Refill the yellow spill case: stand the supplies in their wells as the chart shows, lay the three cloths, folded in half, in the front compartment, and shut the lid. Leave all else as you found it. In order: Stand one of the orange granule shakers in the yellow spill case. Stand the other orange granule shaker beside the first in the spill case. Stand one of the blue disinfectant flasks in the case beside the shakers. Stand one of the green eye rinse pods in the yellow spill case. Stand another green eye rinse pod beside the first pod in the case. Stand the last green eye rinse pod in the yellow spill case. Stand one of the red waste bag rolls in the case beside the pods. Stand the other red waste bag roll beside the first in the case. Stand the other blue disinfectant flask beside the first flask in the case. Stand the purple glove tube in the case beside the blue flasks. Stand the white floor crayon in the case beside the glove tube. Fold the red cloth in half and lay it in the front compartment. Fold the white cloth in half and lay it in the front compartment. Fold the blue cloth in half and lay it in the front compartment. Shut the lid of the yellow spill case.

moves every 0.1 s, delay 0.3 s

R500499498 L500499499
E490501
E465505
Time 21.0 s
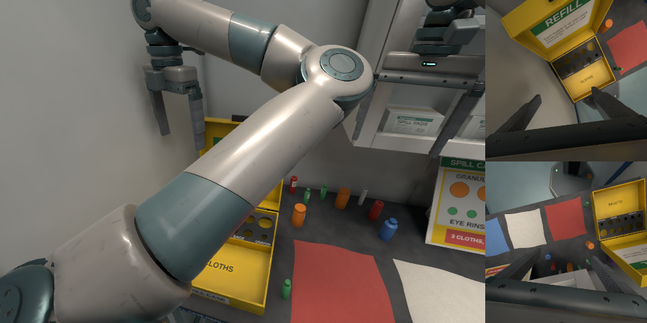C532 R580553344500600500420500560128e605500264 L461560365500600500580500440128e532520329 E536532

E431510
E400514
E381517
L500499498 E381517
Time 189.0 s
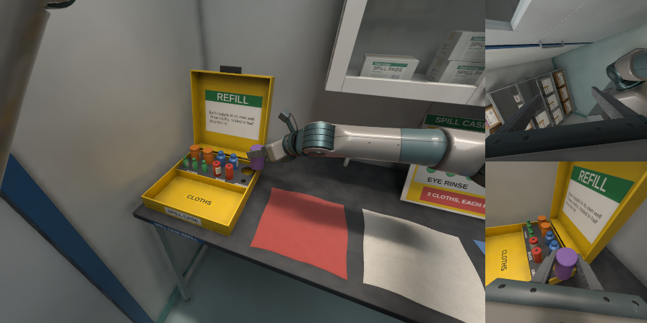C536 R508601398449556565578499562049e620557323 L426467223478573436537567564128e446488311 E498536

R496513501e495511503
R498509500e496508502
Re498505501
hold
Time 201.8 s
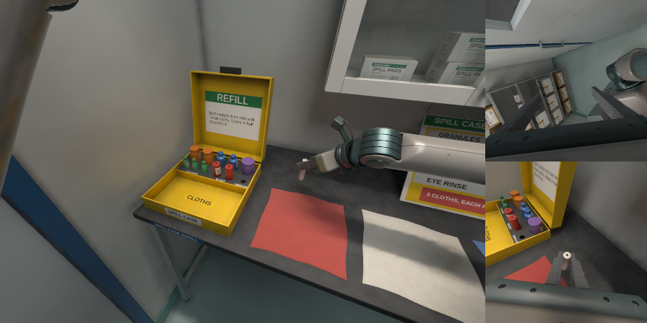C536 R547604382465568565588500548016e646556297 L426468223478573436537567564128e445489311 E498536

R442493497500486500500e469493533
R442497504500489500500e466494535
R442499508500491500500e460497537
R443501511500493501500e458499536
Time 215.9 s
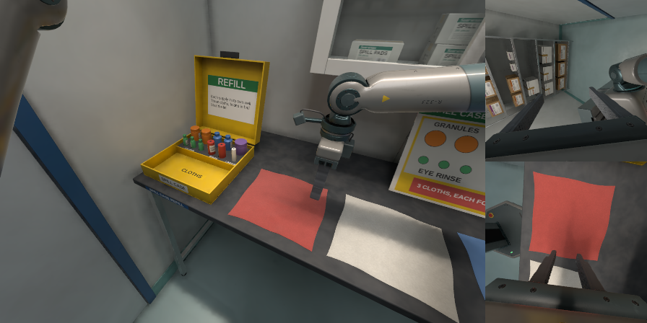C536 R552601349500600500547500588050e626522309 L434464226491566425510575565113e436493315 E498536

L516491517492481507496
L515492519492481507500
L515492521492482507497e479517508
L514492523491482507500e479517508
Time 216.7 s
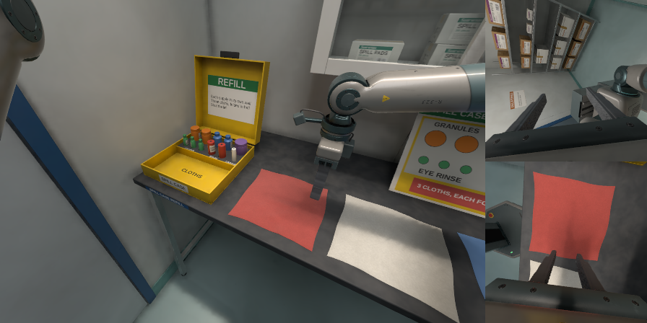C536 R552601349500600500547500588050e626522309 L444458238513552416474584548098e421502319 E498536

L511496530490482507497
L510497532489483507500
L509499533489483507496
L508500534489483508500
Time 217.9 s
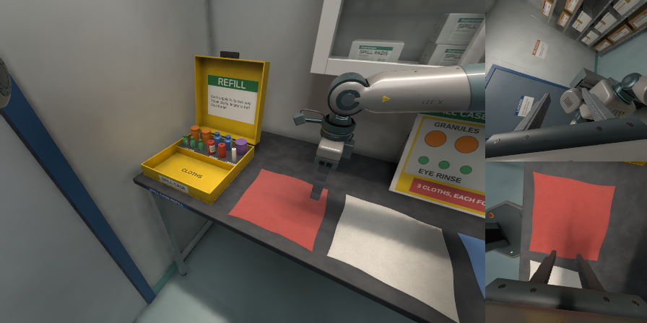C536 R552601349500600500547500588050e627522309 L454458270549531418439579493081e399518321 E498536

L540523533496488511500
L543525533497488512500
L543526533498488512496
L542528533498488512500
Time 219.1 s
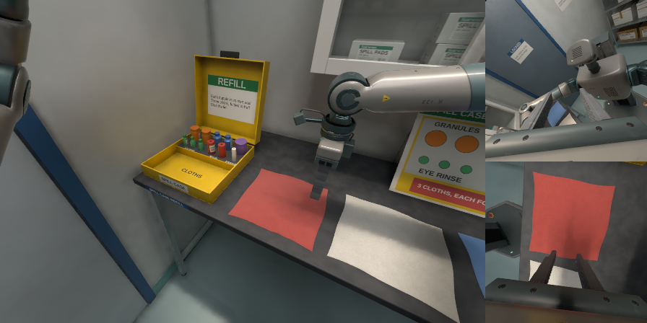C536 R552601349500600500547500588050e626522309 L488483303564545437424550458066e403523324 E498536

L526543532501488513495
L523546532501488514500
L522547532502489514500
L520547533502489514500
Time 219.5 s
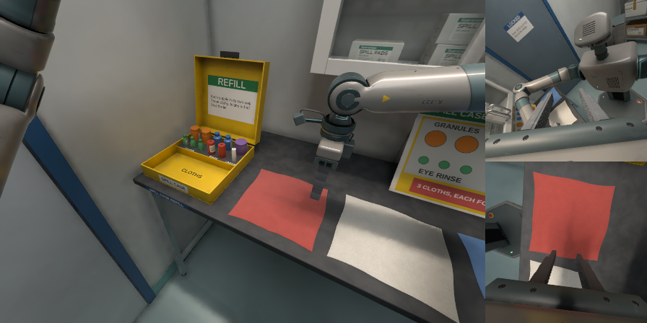C536 R552601349500600500547500588050e626522309 L497495312564553444423540450060e405524326 E498536

L518548533502489514495
L515548533503489514500
L513550532503489514500
L510550531504489514500
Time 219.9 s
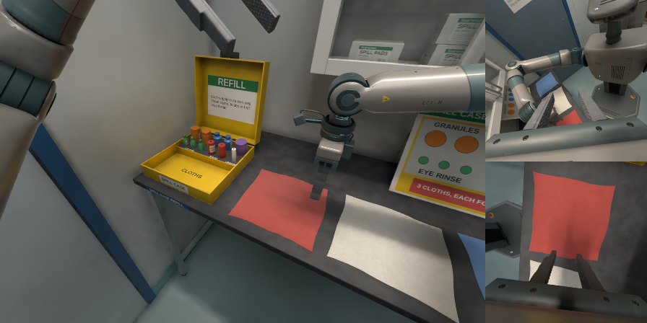C536 R552601349500600500547500588050e626522309 L504509323561563452425529441055e408525327 E498536

L507552531504489515495
L505552531504489515500
L503552532504490515500
L501552532505490515500
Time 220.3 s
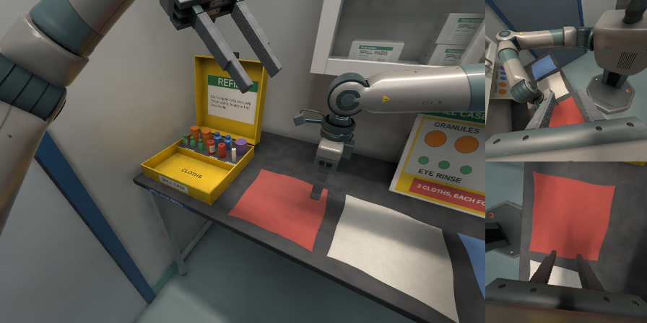C536 R552601348500600500547500588050e626522309 L509527334555574462429518432051e410527328 E498536

L498552531505490516500
L494552531506490516500
L491552530506491516500
L489552530507491516500e510509505
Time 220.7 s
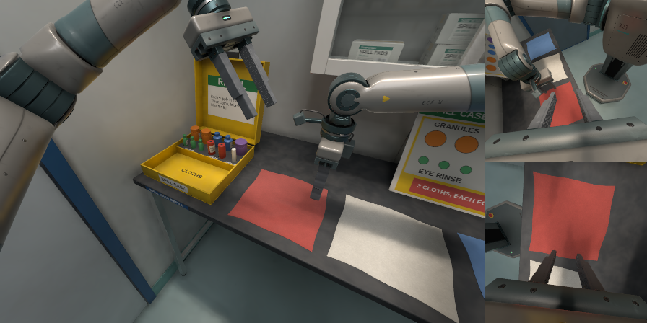C536 R552601348500600500547500588050e626522309 L510542343547583470433511426051e412528329 E498536

L489552530507491517500
L490552529508491517500
L492551528508492517500
L494551526509492517500
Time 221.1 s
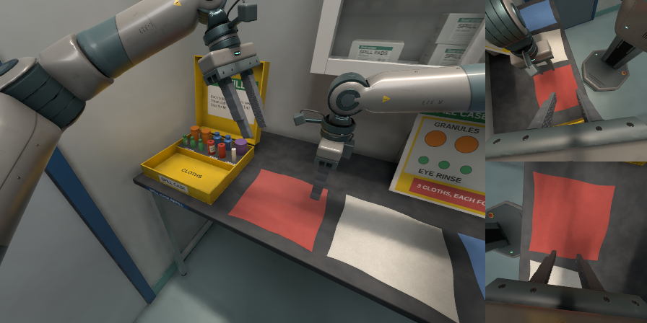C536 R552601348500600500547500588050e626522309 L508558353534592479440505420051e415529330 E498536

L496551524509492517500
L499550522509493516500
L502548519508494515500
L506544515506496511500
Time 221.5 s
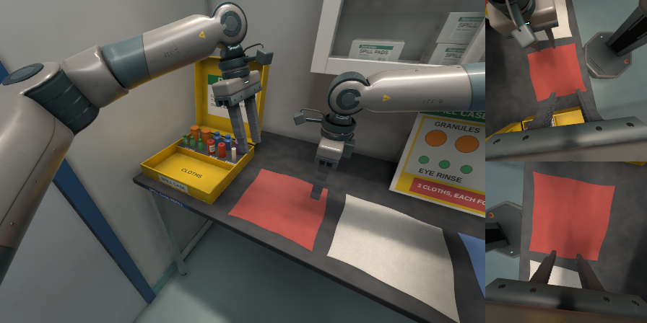C536 R552601348500600500547500588050e626522309 L505577363516598491448501415051e421532332 E498536

L509540510505497508500
L510534506
L510529503502499503500
L509522500
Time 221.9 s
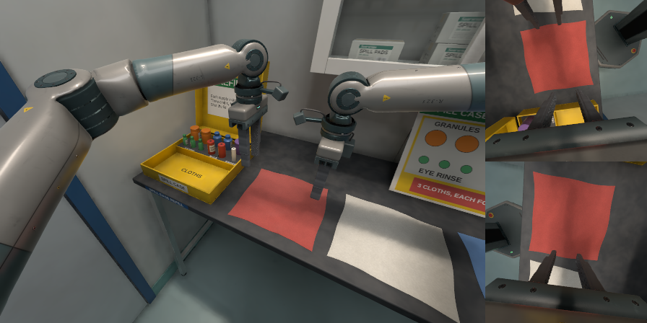C536 R552601348500600500547500588050e626522309 L506590368503600498452499412051e427534334 E498536

L508516500
L505509499
hold
hold
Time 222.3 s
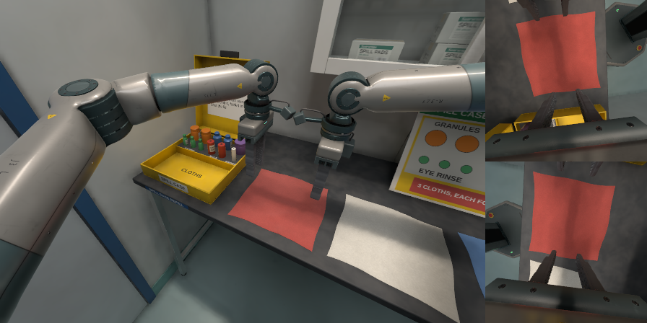C536 R552601348500600500547500588050e626522309 L510600370500600500453500412051e432538335 E498536

hold
hold
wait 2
L498499499
hold
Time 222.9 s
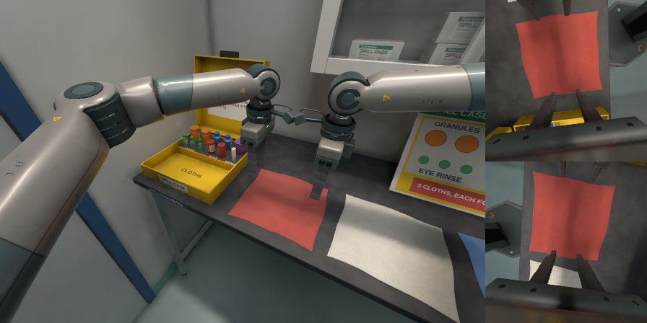C536 R552601348500600500547500588050e626522309 L511601370500600500453500412051e433539336 E498536

hold
R499502499 L498502499
R499506499 L499506499
R499512499 L499511499
R499517498 L499516499
R499522498 L499522499
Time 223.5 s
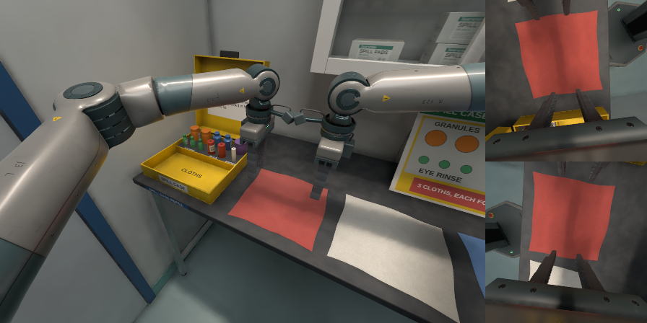C536 R552602348500600500547500588050e626522309 L510602370500600500453500412051e433540336 E498536

R498526498 L499526499
R498529498 L499530499
R498530498e498514508 L499530499
R499528498e496512508 L499528499501499499500
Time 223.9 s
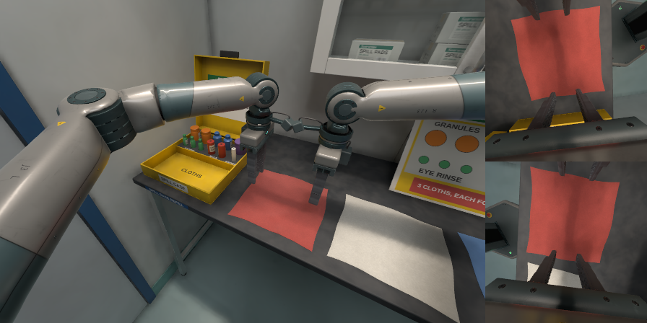C536 R552608348500600500547500588050e626525310 L510608370500600500453500412051e432543336 E498536

R499524498 L499524499
R499519498 L499519499
R499514498 L499514499
R499509499 L499509499500500500500
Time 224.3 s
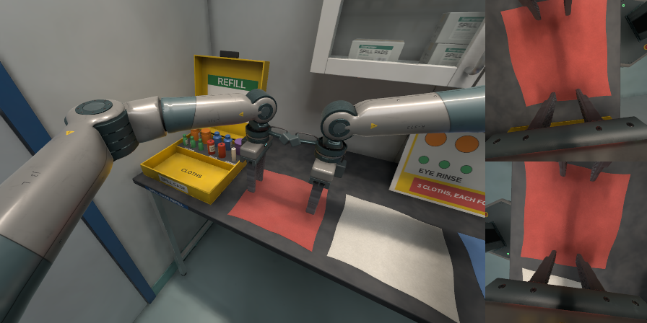C536 R552617348500600500547500588050e626529312 L510617369500600500453500411051e431549337 E498536

R499504499 L499504499
hold
hold
hold
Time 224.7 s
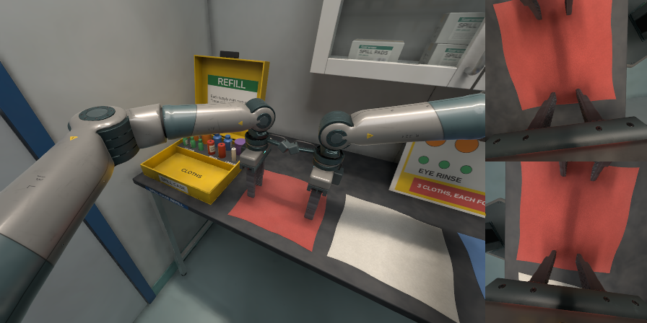C536 R552621348500600500547500588050e626531313 L510621370500600500454500411051e431551337 E498536

hold
R500501499 L499501499
R500502499 L499502499
R499503499 L499503499
R499503499 L499503499
R499502499 L499503499
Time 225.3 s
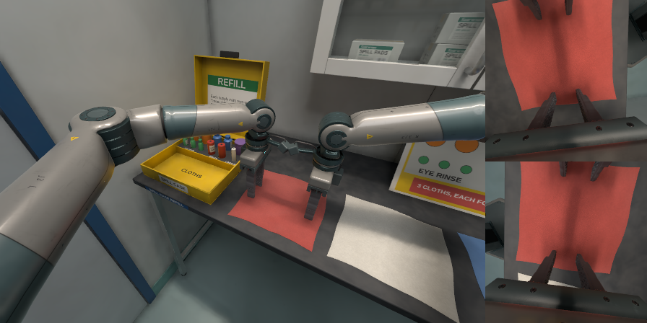C536 R552622348500600500547500588050e626531313 L510622370500600500454500411051e431551337 E498536

R499503499 L499504499500500500497
R499502499 L500503499500500500496
hold
L500502500500500500503
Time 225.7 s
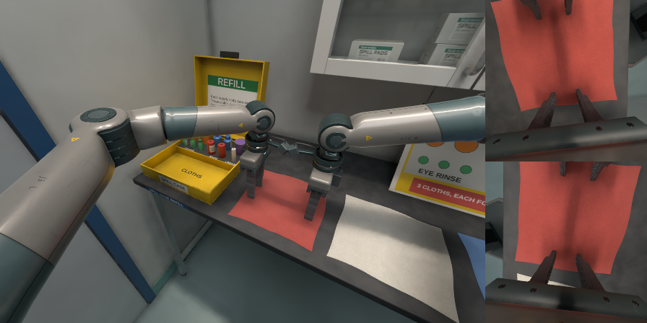C536 R552623348500600500547500588050e626532314 L510622370500600500454500411048e431552337 E498536

hold
hold
R499501499500500500495 L499502499500500499496
hold
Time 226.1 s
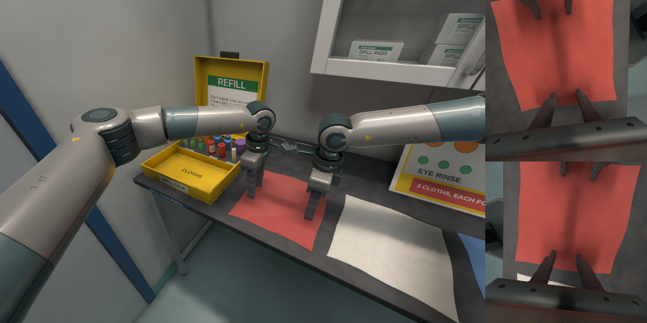C536 R552622348500600500547500588050e626532314 L510622370500600500454500411050e432552337 E498536

hold
L499502499500500500500
R499502499500500500496 L499502499500500500496
hold
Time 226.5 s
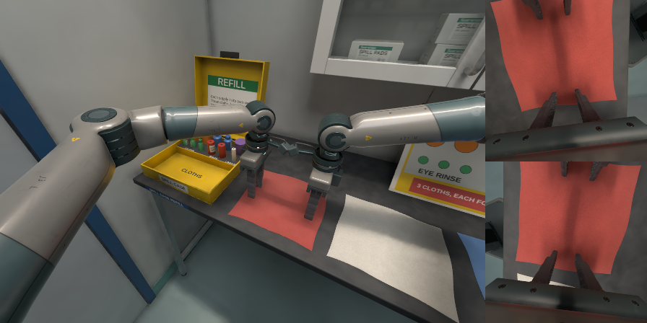C536 R552622348500600500547500588046e626532314 L510622370500600500454500411046e432552337 E498536

L500502500500500500497
hold
R499501499500500500495 L499502500500500500497
hold
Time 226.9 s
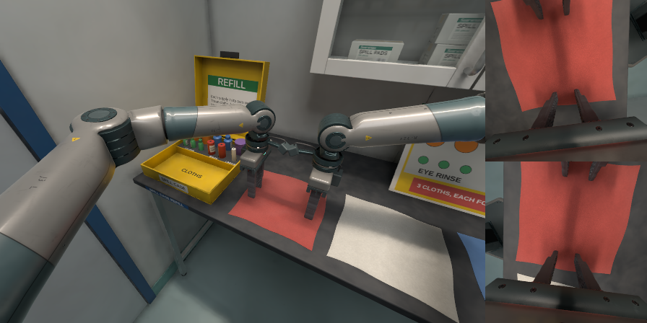C536 R552622348500600500547500588042e626532314 L510622370500600500454500411040e432552337 E498536

R499502499 L499502499
hold
R499502499500500500495 L499503499500500500496
hold
L499502499500500500497
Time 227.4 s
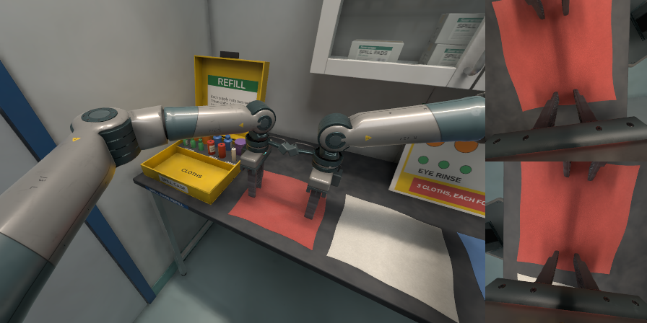C536 R552622348500600500547500588038e626532314 L510622370500600500454500411038e432552337 E498536

hold
R500502499500500500496 L499502499500500499497
L499503499
hold
